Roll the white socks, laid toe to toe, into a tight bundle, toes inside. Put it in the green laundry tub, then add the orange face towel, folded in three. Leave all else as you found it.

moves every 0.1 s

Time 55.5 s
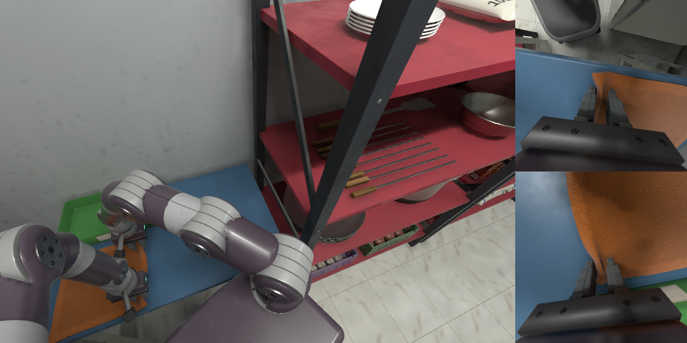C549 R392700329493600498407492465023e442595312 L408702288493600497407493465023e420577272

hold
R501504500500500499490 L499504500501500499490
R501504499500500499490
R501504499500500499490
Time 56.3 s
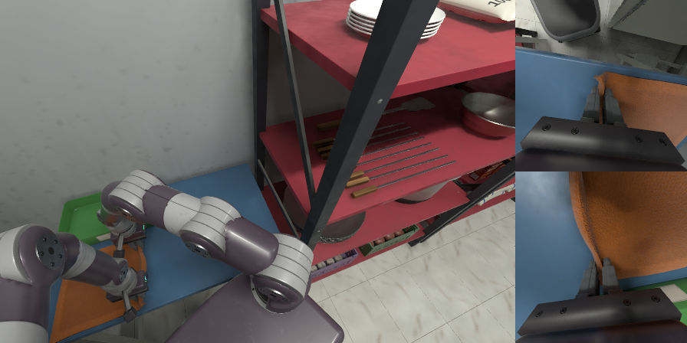C549 R392700329492600498407492465007e442595312 L408702288493600498407492465008e420577272

R503505500500500499494 L500505499500500499494
hold
R502505499
hold
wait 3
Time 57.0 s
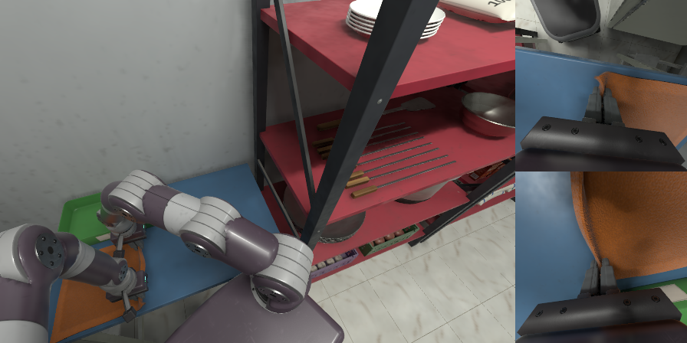C549 R392700329492600498407492465007e442595312 L408702288493600498407493465008e419577272

R516495505 L514495504
R531487511 L528487510500501499500
R540486515500500499500 L539487514500501498500
R546490515499500498500 L546491515500500498500
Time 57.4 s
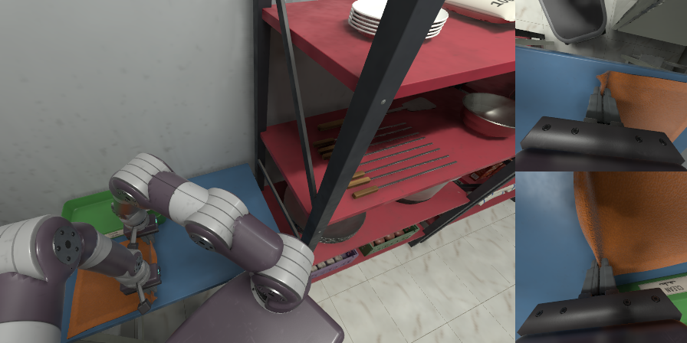C549 R403697332493600498407493465005e448586314 L418698291494600497406494466006e428573273

R548494516499500497500 L548496516499500498500
R548497517500500497490 L548498517499500497490
R548498517500500497500 L548498517499500496500
R547498517500500497500 L548498516499500496500
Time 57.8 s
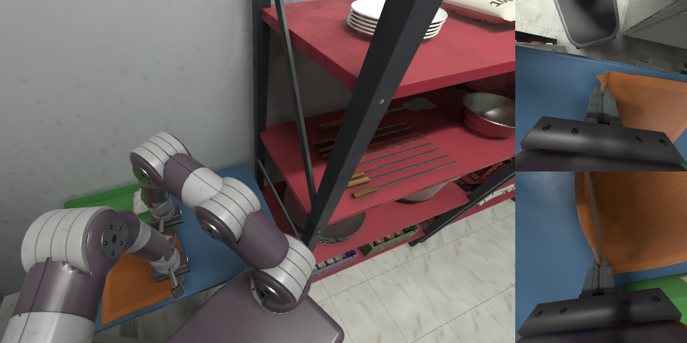C549 R423695340496600497406495465004e455579321 L438697299497600496406495465005e442573278

R548498516500500497500 L548498516499500496500
R549498516500500497500 L549498517
R548497516500500497500 L549497517500500497500
R543496515500500497500 L544496515500500496500
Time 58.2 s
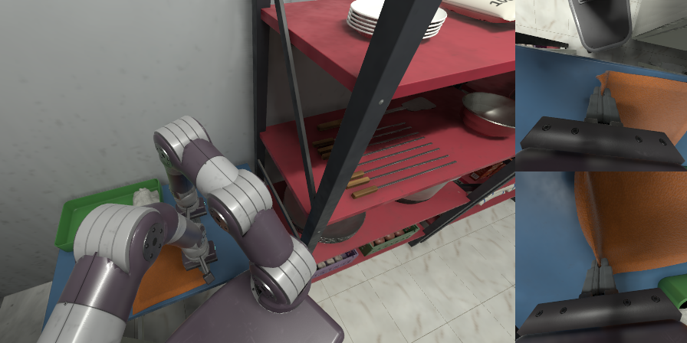C549 R445695348499600496406498465004e465575329 L461696307500600494406498465005e455575280

R522488507502500495500 L522488507501500494500
R498480498503500493500 L497480498502500492500
R482480492503500492500 L481480492503500492500
R476486490503500493500 L476486490503500494500
